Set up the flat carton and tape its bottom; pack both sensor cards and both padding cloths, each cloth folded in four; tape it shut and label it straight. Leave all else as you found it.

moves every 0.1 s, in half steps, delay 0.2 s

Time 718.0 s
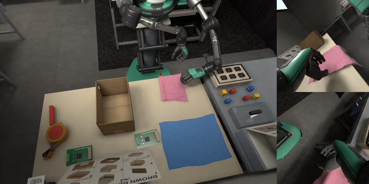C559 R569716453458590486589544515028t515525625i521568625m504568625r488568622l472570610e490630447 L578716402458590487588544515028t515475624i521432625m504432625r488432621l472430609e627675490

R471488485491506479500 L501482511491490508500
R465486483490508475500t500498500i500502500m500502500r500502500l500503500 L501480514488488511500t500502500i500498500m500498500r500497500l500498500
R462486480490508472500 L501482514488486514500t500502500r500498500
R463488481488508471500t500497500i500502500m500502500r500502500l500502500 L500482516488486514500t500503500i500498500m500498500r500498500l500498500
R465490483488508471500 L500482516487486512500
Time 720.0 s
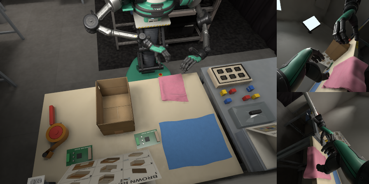C559 R544710439534580451588455487049t515515625i521579625m504579625r487580622l473582610e426656467 L576705418445552435552582522050t515485624i521421625m504421625r488420621l473418609e632693532

R486510498488510471500t500497500i500503500m500503500r500503500l500503500 L488508532487486512500t500503500i500497500m500497500r500497500l500497500
R486510498488510471500 L487508534488486511500
R489510498487508473500t500496500i500503500m500503500r500503500l500503500e495536536 L487508534487488512500t500503500i500497500m500497500r500497500l500497500
R490510496487508473500t500498500 L488508532488488514500l500499500
R491508498488510471500t500496500i500503500m500503500r500503500l500502499 L488508529488486514500t500504500i500497500m500497500r500497500l500499500e419524541
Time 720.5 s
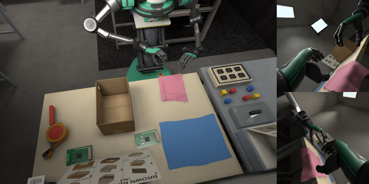C559 R541711438548564440573433487057t515511625i521583625m504583625r487583622l473586610e420669481 L573706425449539423540590518057t515489624i521417625m504417625r488417621l473414609e620701546

R491508498488510471500 L488510526490486512500t500502500r500498500l500499500e409522538
R490508499488508471500t500496500i500503500m500503500r500504500l500503499 L488510526488486511500t500504500i500497500m500496500r500497500l500497500
R493508499488508471500i500503500 L489510525487486512500t500502500m500498500
R494508500487508473500t500497500i500504500m500504500r500504500l500503499 L492510522488486514500t500504500i500496500m500496500r500496500l500497499
R496510499487508473500 L493510520488488514500t500502500i500498500m500498500r500498500
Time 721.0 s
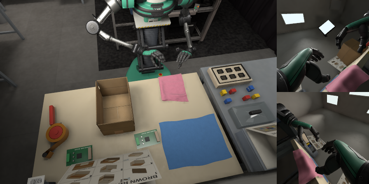C559 R539712438556544430553416490066t515506625i521587625m504587625r487588622l473590609e421676486 L571708433455524414528595512066t515493624i521413625m504413625r488413621l472410609e600706556

R494508498488508471500t500496500i500504500m500504500r500503500l500502499 L493510518487488512500t500504500i500496500m500496500r500496500l500495498
R494508498488510471500l500501500 L493512518487488512500t500502500i500498500m500498500r500498500l499497499
R496510499490510472500t500496500i500504500m500504500r500504500l500501500 L491514516488486514500t500504500i500496500m500496500r500496500l499495498
R497510497488510474500t500497500l500501500 L493514515488486514500t500502500i500498500m500498500r500498500l499497499
R497510497488508474500t500496500i500503500m500504500r500504500l500504498 L493514515488486511500t500505500i500496500m500496500r500496500l500495498e472498499
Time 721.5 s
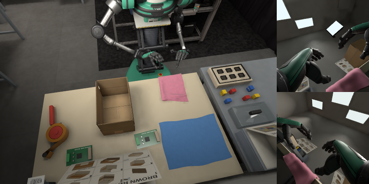C559 R537713437559520422529404497075t515502625i521592625m504592625r487592622l473593608e428684487 L570711437464509407515599504074t515497624i521409625m504409625r487408621l473408608e584707560

R497508497487508473500i500503500r500503499l500504498 L494514513488488511500t500502500i500498500m500498500r500498500l500497499e487498499
R498508499490508475500t500497500i500503500m500503500r500503499l500504498 L495514512490488512500t500504500i500496500m500496500r500496500l500496498e490500496
R501506498493508478500t500497500i500503500m500503500r500503500l499505498 L495512509491490511500i500498500m500498500r500498500l500498499e487500494
R500504497493506483500 L496510507493492508500t500503500i500497500m500497500r500497500l500498499e494502495
R498504499495504488500 L497506503495494506500e500502494
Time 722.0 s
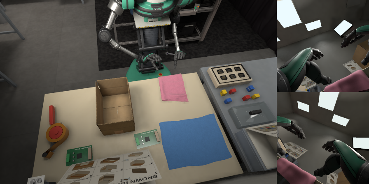C559 R536715436555499417506400505086t514497625i521597625m504597625r487597621l473595607e438693487 L569714441475496403504600495085t514503624i521403625m504404625r487403622l472403606e576707560

hold
L500500500
hold
hold
R500504500 L500506500e510504501
R500518500e500520503 L500520500e513516501
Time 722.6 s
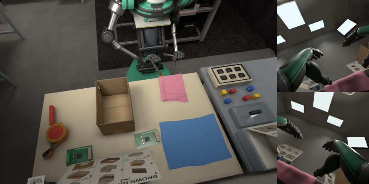C559 R536715436553492415499400508089t514495625i521599625m504599625r487599622l472599605e443696488 L569715441479492403501600492089t514505624i521401625m504402625r487401622l472401605e576707559

R503536500e499540504 L500536500e508532499
R501552498e499554504 L500550500501500498500e501542498
R500556500e499556502 L500554500e500546497
R500552500500500500500e498554499 L501550498e501544496
R500544500e494550498 L501544498e508544499
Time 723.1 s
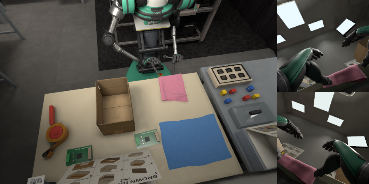C559 R536724436553493415499400508089t514495625i521599625m504599625r487599622l472599605e443703489 L569724442479493403502600493089t514505624i521401625m504402625r487401622l472401605e577712559

R500538500e493548496 L500540500e510544501
R500534500e491548495 L500536500e507542504
R500522500e487544494 L500522500e505538507
L500506500497500500500
R500498500498500499500
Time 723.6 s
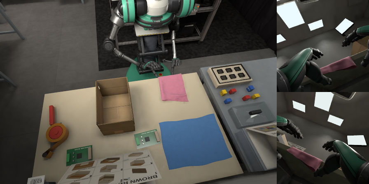C559 R536735436553493415499400508089t514495625i521599625m504599625r487599622l472599605e442716488 L569735441479493403502600493089t514505624i521401625m504402625r487401622l472401605e579724558

hold
R499502502
hold
hold
R504502495497500500500 L500500497
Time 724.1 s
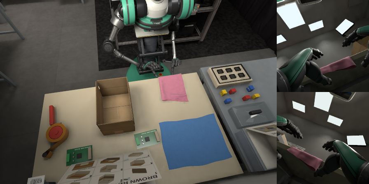C559 R536735436553492415498400508089t514495625i521599625m504599625r487599622l472599605e441719488 L569735441479492403502600491089t514505624i521401625m504402625r487401622l472401605e579727559

R505502491 L500500494
R506500490496500499500 L499500492497500500500
R505502488496500499500 L499502492
R505502488496500499500 L501502493497500500500
R505502488496500499500 L501500493
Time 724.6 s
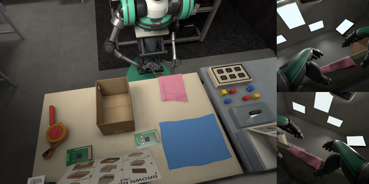C559 R537735434553489416498401511089t514495625i521599625m504599625r487599622l472599605e442720487 L569735440479491403501599490089t514505624i521401625m504402625r487401622l472401605e579727558

R505500491496500499500 L501500493498500499500
R505500491494500500500 L499500492498500499500
R506500490 L499500492496500499500
R505500488497500500500 L501500493
R505502488496500499500 L501500493
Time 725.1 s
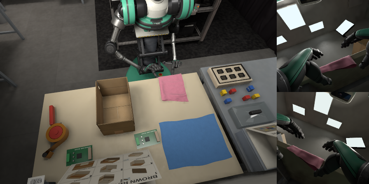C559 R538735431553485416498401516089t514495625i521599625m504599625r487599622l472599605e445720485 L569735438479489403502599488089t514505624i521401625m504402625r487401622l472401605e579728555

R505502491496500499500 L500500494497500500500
R506502490496500499500 L500502494
R506500490 L500502494
R505500488496500499500 L500500494498500499500
R504500490 L500498494
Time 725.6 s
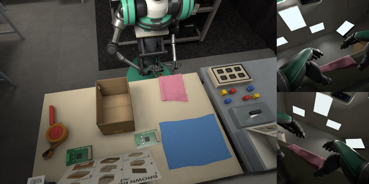C559 R540736428552482417497402519089t514495625i521599625m504599625r487599622l472599605e448721483 L569736436479487403502599486089t514505624i521401625m504402625r487401622l472401605e579729552

R506500490 L500500494497500500500
R506500490499500502500
R506500490 L501500496
R504500490 L501498496498500499500
R505498491498500499500 L501500496
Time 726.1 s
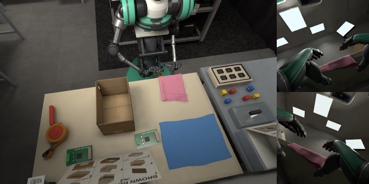C559 R541736426552480417497402521089t514495625i521599625m504599625r487599622l472599605e451722482 L569735435479485403502599484089t514505624i521401625m504402625r487401622l472401605e578730550

R506498490 L500500497
R506498490 L500500497
R506500490 L500500497498500499500
R505500491498500499500 L500500497
R505500488 L500500497
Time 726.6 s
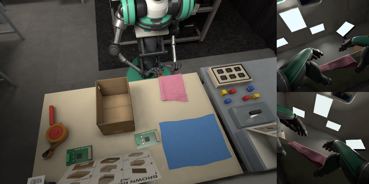C559 R543736423552479417496403522089t514495625i521599625m504599625r487599622l472599605e453722480 L569735434479484404503599483089t514505624i521401625m504402625r487401622l472401605e579730549

R505498488497502500500 L500500497499500502500
R506498490 L500498497497500500500
R505498491 L501498496
R506498490 L500498494
R505496491497500500500 L501500493497500500500e508504491
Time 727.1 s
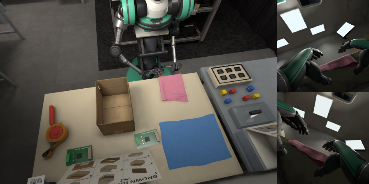C559 R544735420552478417496403524089t514495625i521599625m504599625r487599622l472599605e456722479 L569735433479483404503598482089t514505624i521401625m504402625r487401622l472401605e578730547

R504496493 L501500490
R502496494497500500500t501502500i500499500r500497500l500498501 L499500489496500499500
R501490498t501509501i500495501m501497500 L498496487496500499500
R499488502498500499500t500501500i500499500m500498500r500499500 L499498489496500499500
R499488502498500499500t500505500i500497500m500498500r500499500 L501498490496500499500e512504484
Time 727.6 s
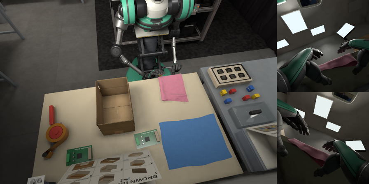C559 R545734418552476418496403526087t515496625i521598626m504599625r487598622l472598606e457722478 L569735431479480404504598479089t514505624i521401625m504402625r487401622l472401605e580731545

R499488502t500497499i500502499r500500499l500499500 L501498490496500499500
R499488504497500500500t500502500i500496500m500496500r500496500l500497501 L501500493497500500500
R496490507t500507501i500496501r500494500l500495502 L501498496497500500500
R495492509t500499500i500499500m500499500r500499500l500498501 L500498497
R495492509t500502499i500497499m500496500r500496500l500497501
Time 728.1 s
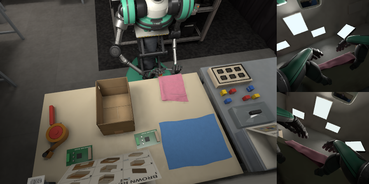C559 R545731419552475418496404527079t515500625i521594626m504595625r487595621l472595607e456722477 L569735428479477405504597476089t514505624i521401625m504402625r487401622l472401605e581732541

R495494509t500500499i500498499m500495500r500496500l500497501
R495496512i500496500r500496500
R495496512t500504500i500496500m500499500r500495500l500496501
R495496512t500515500i500491500m500497500r500495500l500495501
R494494510t500505500i500495500m500495500
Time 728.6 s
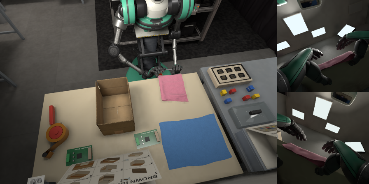C559 R543730421552475418496404527071t515503624i521590625m504589625r487589622l472590609e453721478 L569734428479477405504597475089t514505624i521401625m504402625r487401622l472401605e581732540

R495494509503500500500t500504500i500496500r500497500l500497500
R495494509504500501500t500499500i500499500m500499500r500497500l500498500
R496494510504500501500t500507500i500496500m500499500r500495500l500496500
R495494512504498501500t500510499i500495500l500496500
R496494510507500501500t500503500m500495500r500496500
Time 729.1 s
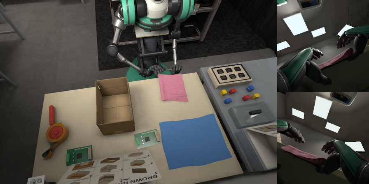C559 R542729424552477418496403525057t515511625i521582625m504585625r487582622l473584609e450720480 L569735428479477405504597475089t514505624i521401625m504402625r487401622l472401605e581732540

R496492510507500501500t499500500i500497500m500495500l500498500
R496490510507500501500t500498500m500495500
R495490509507500501500t500503500i500496500m500495500r500496500l500496500
R498490509507500501500t500503500m500495500r500497500
R498490509509500502500t500507499i500496499m500498499r500495500l500495500
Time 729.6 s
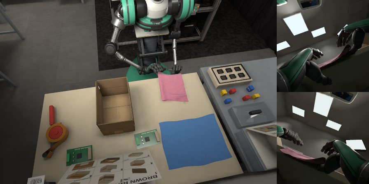C559 R541727427552482416497402519046t515517624i521577625m504579625r487578622l473580609e446719481 L569735428479477405504597475089t514505624i521401625m504402625r487401622l472401605e581732540

R498490506509500502500t500502500i500498500m500497500r500498500l500498500
R498492506507500501500t500507499i500496500m500498500r500495500l500495500
Rt500498501i500501501m500500501r500499500l499500500
R500498503t500503500i500499500m500499500r500498500l500498500
Rt500497500i500501500r500502500l500502500
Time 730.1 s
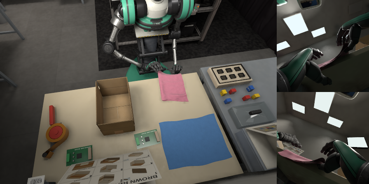C559 R541725428552489415498401512034t515524624i521571625m504574625r487571622l473573609e442718483 L569735428479477405504597475089t514505624i521401625m504402625r487401622l472401605e581732540

Rt500499500m500498500
hold
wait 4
R500500500t500502500i500499500m500499500r500495500l500495500
R500502500t501510498i500495499m500497499r500494500l500494500
R500504500t500505500i500495500m500495500r500496500l500497500
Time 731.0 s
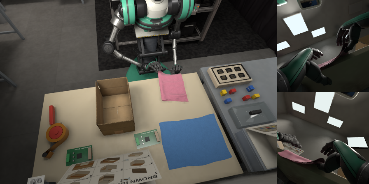C559 R541725428552489415498401512036t515521624i521572625m504572625r487573622l473575609e442718483 L569735428479477405504597475089t514505624i521401625m504402625r487401622l472401605e581732540

R500504500503500500500t500503500m500495500r500495500l500495500
R500504500t499501501i500497501m500496500r500495500l500495500
R500504500t500505500i500494500m500495500r500495500
R501506498t500503500i500495500m500495500r500495500l500495500
R501506498t500504500i500494500m500495500r500495500l500495500
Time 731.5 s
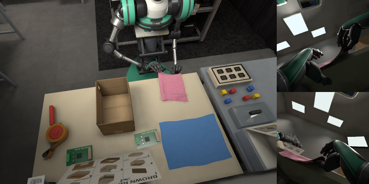C559 R541726428552490415498401511025t515527624i521567625m504567625r487565622l473567609e442718483 L569735428479477405504597475089t514505624i521401625m504402625r487401622l472401605e581732540

R498504499t500503500i500495500m500495500r500495500l500495500
R498504499t500503500i500495500m500495500r500495500l500494500
Rt500504500i500494500m500495500r500495500l500494500
R500502500503498500500t500504500i500495500m500495500r500494500l500494500
Rt500504500i500494500m500495500r500494500l500494500
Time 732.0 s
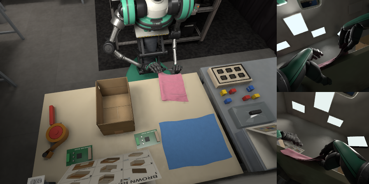C559 R541727428552490415498401511011t515533624i521559626m504559625r487557622l473559609e443719483 L569735428479477405504597475089t514505624i521401625m504402625r487401622l472401605e581732540

R500500500500500500500t500504500i500494499m500495500r500494500l500494500
Rt500504500i500494499m500495500r500495500
Rt500505500i500494499m500494500
Rt500506499m500494499
Rt500512496i499493497m500496497l500499500
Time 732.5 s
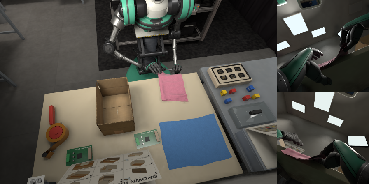C559 R541728428553490416498401510000t515537625i521552626m504552626r487549622l473550610e443719483 L569735428479477405504597475089t514505624i521401625m504402625r487401622l472401605e581732540

Rt503529488i498485494m501491495
Rt505542478i497478489m501488493
Rt506543476i498477488m501489494
hold
hold
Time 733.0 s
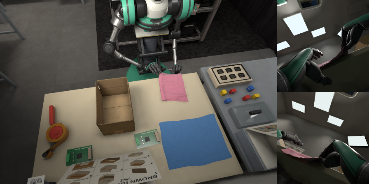C559 R541728428553490416498401510000t514537625i519549625m505548625r487547622l473549610e443719483 L569735428479477405504597475089t514505624i521401625m504402625r487401622l472401605e581732540

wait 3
Lt501498500i500501500m500501500r500501500l500499499
L499496502t501496501i500502500l500501501
L499492502500502500500t500499500i500501500
L499488502501504498500t500498500i500502500r500504500l500498499
L499488502t500486501i499507501m500504500l500501501
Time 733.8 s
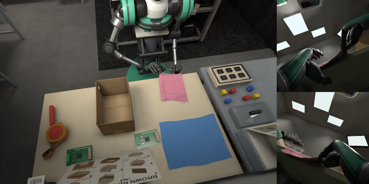C559 R541728428553490416498401510000t515538625i521549625m506548625r487547622l473549610e443719483 L569734428479477405504597475086t515503624i521402625m504402625r487402622l472401605e581732540

L497488500t500498500i500503500m500503500l499500500
L497486500500502500500t500493500i500504500r500504500l500505503
L499486502500504500500t500502499i500500499m500502500r500503500l500499500
L499488502501504498500t500499500i500504500m500505500r500505500l500503501
L500488500503502500500i500503500r500503500l500505502
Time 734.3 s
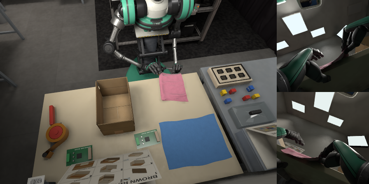C559 R541728428553490416498401510000t515538625i521549625m506548625r487547622l473549610e443719483 L568731428476477406504597476075t515496625i521408626m504405625r487406621l472402606e581732542

L500488500503502500500t500496500i500505500m500508500r500505500l500509502
L499486502504502501500i500504500m500505500r500505500l500506501e489498509
L497486500506502500500t500498500i500505500m500505500r500505500l500503500e487496512
L500486500507500501500t500495500i500507500m500505500r500505500l499503499e488496514
L502488501507500501500t500491500i500505500m500505500r500505500l499505498
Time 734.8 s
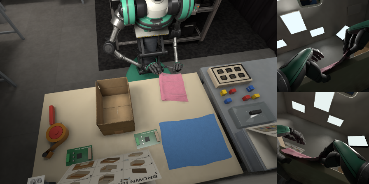C559 R541728428553490416498401510000t515538625i521549625m506548625r487547622l473549610e443719483 L568728428474480406504598478065t515493625i521413625m504414625r487413621l473415610e581732544

L503488503509500502500t500490500i500505500m500505500r500505500
L502490504507500501500t500497500i500505500m500505500r500505500l499501499
L502494504504500501500t500497500i500505500m500505500r500505500l500502500
Lt500497500i500504500m500505500r500504500
L500498500t500489498i500505499m500502499r500505500l500504500
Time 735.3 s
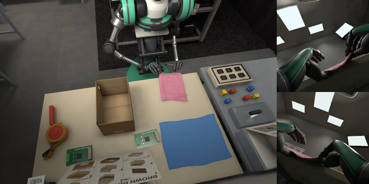C559 R541728428553490416498401510000t515538625i521549625m506548625r487547622l473549610e443719483 L568726429473486405503599485048t515484625i521421625m504421625r488421621l473421609e580730548

Lt500498500i500502500m500502500r500501500l500501500
Lt500492498i500505499m500503499r500505500l500504500
Lt500504500i500499500m500501500r500499500l500499500
Lt500503500
Lm500499501
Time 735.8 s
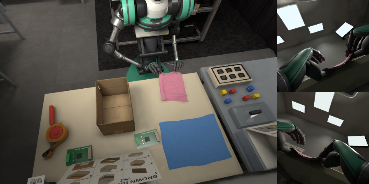C559 R541728428553490416498401510000t515538625i521549625m506548625r487547622l473549610e443719483 L568725429473487405503599486033t515476624i521429625m504427625r488428622l473426609e580730549

hold
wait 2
L500500500502500501500t500498501i500502501m500502500r500502500l500502500
L500502500t500493499i500502500m500502499r500506500l500506500
L500502500503500500500t500498500i500501500m500503500r500502500l500502500
L501504498t500495500i500506500m500505500r500505500l500505500
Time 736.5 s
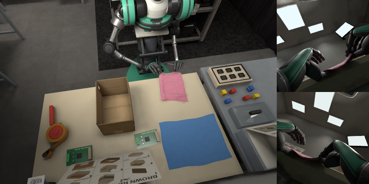C559 R541728428553490416498401510000t515538625i521549625m506548625r487547622l473549610e443719483 L568725429473487404502599486039t515480624i521426625m504426626r488426622l473424609e580730549

L501504498503500500500i500504500r500505500l500505500
L501504498t500495500i500506500m500507500r500508500l500508500
L498502499502500501500t500491500i500505500r500505500l500505500
L498504499502500501500t500496500i500505500m500505500r500505500l500505500
L500504500503500500500t500497500i500505500m500505500r500505500l500505500
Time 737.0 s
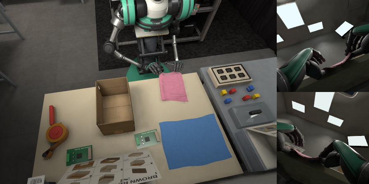C559 R541728428553490416498401510000t515538625i521549625m506548625r487547622l473549610e443719483 L568726429473489404502599488026t515473624i521433625m504433625r488434622l473432609e580730549

L501502498503500500500t500496500i500505500m500505500r500505500l500505500
Li500505500m500505500r500505500l500505500
L500500500t500496500i500505500m500505500r500505500l500505500
Lt500496500i500505500m500505500r500505500l500505500
Lt500496500i500506500m500506500r500505500l500505500
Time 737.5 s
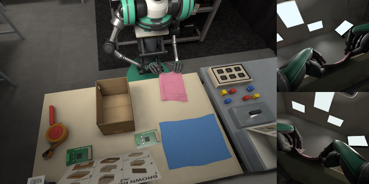C559 R541728428553490416498401510000t515538625i521549625m506548625r487547622l473549610e443719483 L568727428474491404502599490010t515466624i521441626m504441625r487442622l473440609e580730549

L500500500t500495500i500506500m500506500r500505500l500505500
Lt500495500i500506500m500506500r500506500l500505500
Lt500494500i500507499m500506500l500505500
Lt500492499
Lt501485495i499510497m501505497
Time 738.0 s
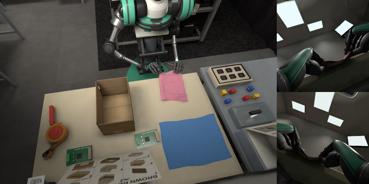C559 R541728428553490416498401510000t515538625i521549625m506548625r487547622l473549610e443719483 L568727428474491404502599490000t515462625i521447626m504449626r487450622l473448609e580730549

Lt503469487i498517493m501509495
Lt505457476i497525488m502513492
Lt506457475i497526487
Lt506457475
hold
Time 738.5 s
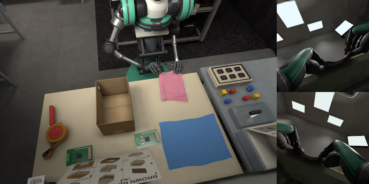C559 R541728428553490416498401510000t515538625i521549625m506548625r487547622l473549610e443719483 L568727428474490404502599490000t515461626i520448626m503451626r487453622l473451609e580730549

hold
R499496502504500501500 L500498500504500501500
R499494502509498502500 L499496502509498502500
R497492500514498502500 L496494502514498502500
R496490502517498502500 L495490503519496503500
R494488500521496503500 L495490503521496503500
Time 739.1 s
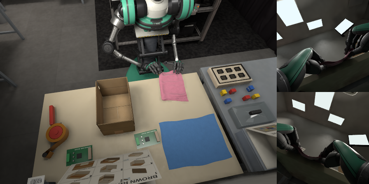C559 R541727428553494416499400506000t515538625i521550625m506548625r487547622l473549610e441718484 L568727428474494404501600494000t515460625i522448626m502452626r487453622l473451609e579730550

R494486500521496503500 L495488503523496504500e500488534
R494486500521496503500 L495488503521496503500e497488531
R496488499521498503500 L496490505521496503500e491486529
R496488499521498503500 L496490505521496503500
R494488498521496503500 L495488503521498503500
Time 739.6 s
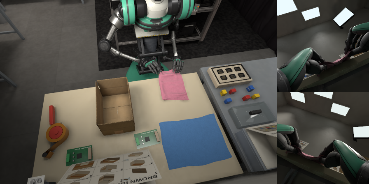C559 R539725428556511418501401487000t515538625i521550625m506548625r487547622l473549610e435714485 L567725429477513403499599513000t515459625i522448626m502453625r487453622l473451609e578727558

R494488498520496504500 L496490502520498504500e493490520
R496488499519498503500 L496490502519496503500e488490516
R496492502514498502500 L496492502514496502500e490492512
R499494502510498501500 L497494503510498501500e495494509
R500496500506500502500
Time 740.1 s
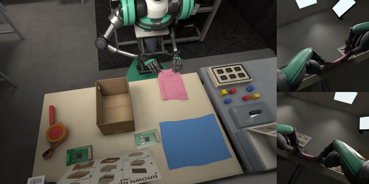C559 R538723428557527423504405470000t515539625i521550626m506548625r487547622l473549610e429710487 L566723430479529407495595531000t515459625i522448626m502453625r487453622l473451609e576724564

L500498500502500501500
hold
hold
hold
R500492500e501498511 L500492500
R500476500498500499500e502490525 L500476500e500482500
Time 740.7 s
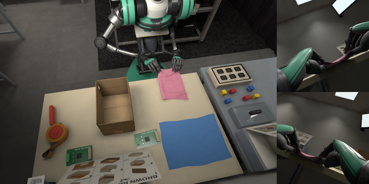C559 R538722428557531424505406466000t515539625i521550626m506548625r487547622l473549610e428709487 L565723430479532408495594534000t515459625i522448626m502453625r487453622l473451609e576723565

R499458502e504474532 L500456500498500499500e500468500
R499446502e504462532 L500446503e500460500
R499444502e503460530 L500444503e502458501
R500450500e505462525 L500450500e502460501
R500460500e506462521 L500460500e500460500
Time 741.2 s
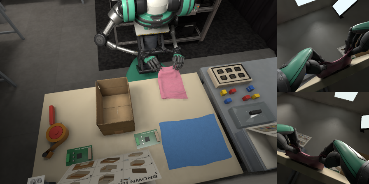C559 R538714428558529424505406467000t515539625i521550626m506548625r487547622l473549610e428705492 L565715430479531407495594533000t515459625i522448626m502453625r487453622l473451609e576718565

R500460500e504460520 L500462500e500460500
R500460500e504462520 L500462500e500460500
R500464500e507464519 L500464500e500460500
R500478500502500501500e509466521 L500476500502500501500e498462499
R500492500e505482515 L500492500e497476500
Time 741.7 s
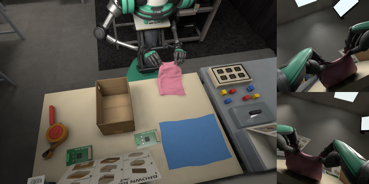C559 R538702428558530424505406467000t515539625i521550626m506548625r487547622l473549610e430695498 L565703430479532407495594533000t515459625i522448626m502453625r487453622l473451609e576707565

hold
hold
hold
hold
hold
